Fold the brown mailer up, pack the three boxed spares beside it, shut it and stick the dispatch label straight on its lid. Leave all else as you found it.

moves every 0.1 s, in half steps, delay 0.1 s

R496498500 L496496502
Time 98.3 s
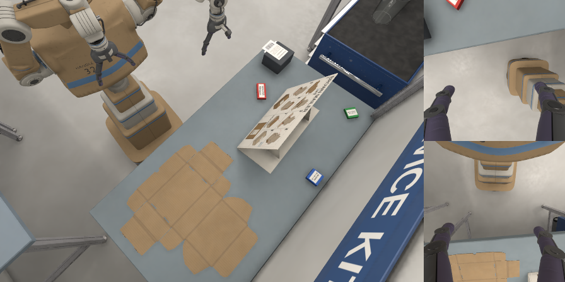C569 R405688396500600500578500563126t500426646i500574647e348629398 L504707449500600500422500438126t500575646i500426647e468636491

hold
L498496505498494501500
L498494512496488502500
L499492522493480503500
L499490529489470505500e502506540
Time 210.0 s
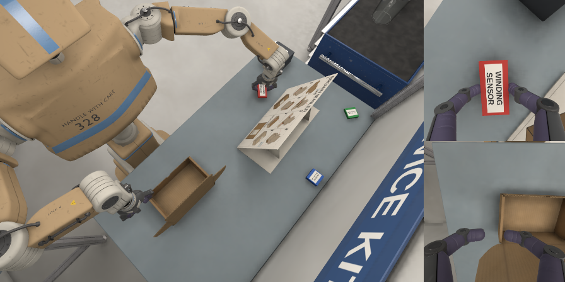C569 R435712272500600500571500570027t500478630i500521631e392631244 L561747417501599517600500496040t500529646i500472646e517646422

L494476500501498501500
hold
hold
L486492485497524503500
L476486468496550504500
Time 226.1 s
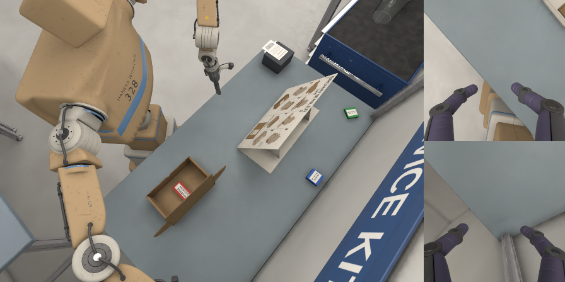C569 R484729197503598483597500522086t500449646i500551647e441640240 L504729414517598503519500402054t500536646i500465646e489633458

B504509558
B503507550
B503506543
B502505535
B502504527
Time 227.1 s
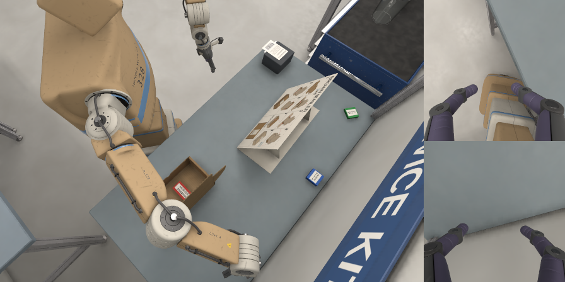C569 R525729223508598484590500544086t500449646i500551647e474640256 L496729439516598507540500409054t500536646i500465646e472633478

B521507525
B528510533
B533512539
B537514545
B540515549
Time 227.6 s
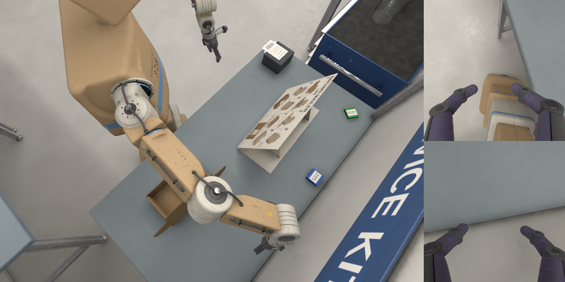C569 R559729249509598485584500555086t500449646i500551647e504640274 L502729459515598509552500415054t500536646i500465646e473633495

B540515549
L496496500 B541516550
B540515549
B536513544
B532512539
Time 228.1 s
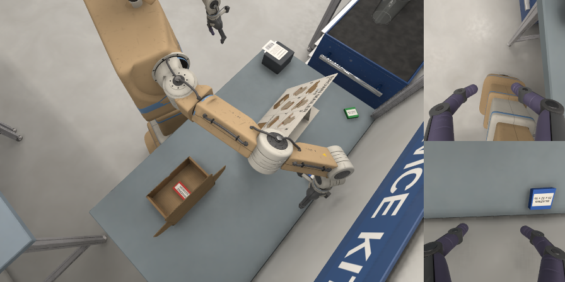C569 R599729289512598487573500569086t500449646i500551647e540640304 L506729486513598512566500425054t500536646i500465646e471633516

B526510532
B520507524
B512504515
hold
hold
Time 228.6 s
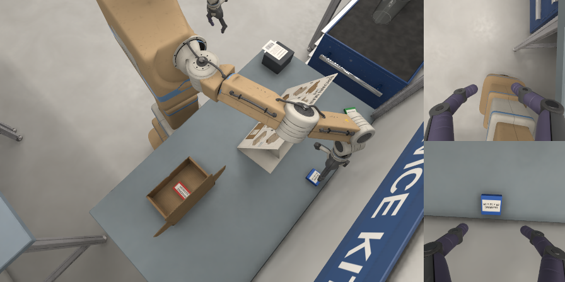C569 R613729309513598488567500574086t500449646i500551647e553640319 L506729498512598513572500430054t500536646i500465646e469633525

R493502500t500502500i500499500
R491534499t500505500i500496500
R489570495
R487590491500502500500i500496500
R488588492t500501500i500497500
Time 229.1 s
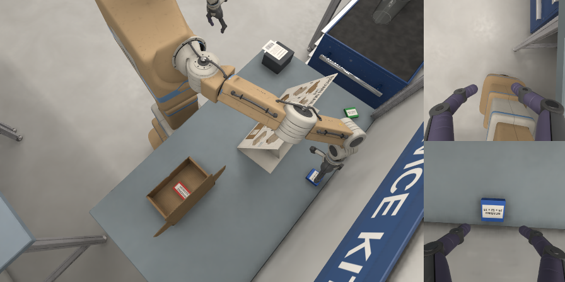C569 R612742307512598488568501574078t500453646i500548647e554646322 L506729498512598513572500430054t500536646i500465646e469633525

R490568493t500504500i500492500
R494542498t500502500i500495500
R494522501t500502500i500495500
R496512502t500504500i500495500
R497504501i500495500
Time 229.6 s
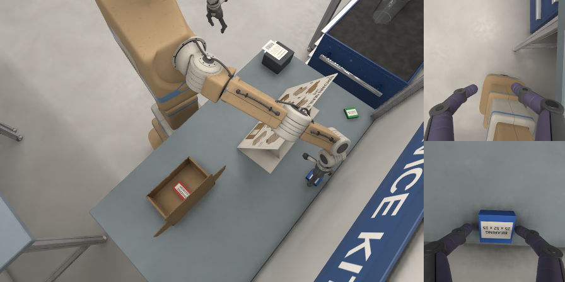C569 R611755306512598488568500573068t500457646i500541647e555655326 L506729498512598513572500430054t500536646i500465646e469633525

Rt500505500i500495500
R494496501t500505500i500495500
Rt500505500i500495500
Rt500505500i500500499
Rt500505500i500501500
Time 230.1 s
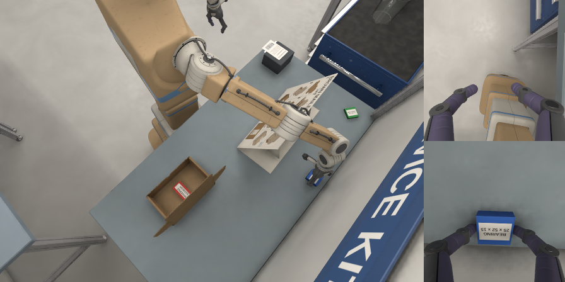C569 R611755306513598488568500573055t500465646i500536647e555656327 L506729497512598513572500430054t500536646i500465646e469633525

Rt500505500
R494492501t500503499i500494499
R494484501t500506499i500487498
R494470501502498501500t500508498i500481497
R492446504505492503500t500509498i500484497
R490426508509486508500t500511498i500484497
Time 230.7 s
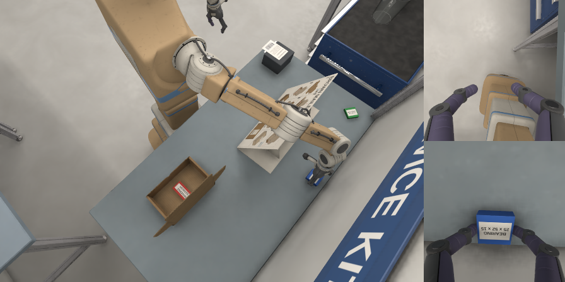C569 R611753306512599489567500574051t500466646i500534646e555654325 L506729497512598513572500430054t500536646i500465646e469633525

R482418517511482512500i500485497
R472424527512482515500
R463434538512480515500
R457444544512480515500
R452452552512482515500
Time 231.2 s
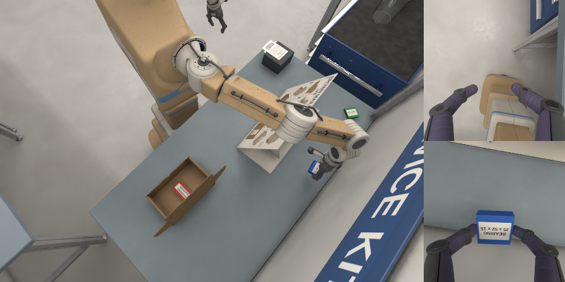C569 R605733313502600500554499584051t500466646i500534646e553641319 L506729498512598513572500430054t500536646i500465646e469633525

R452464552510484514500
R465478535508488510500
hold
hold
R496496502
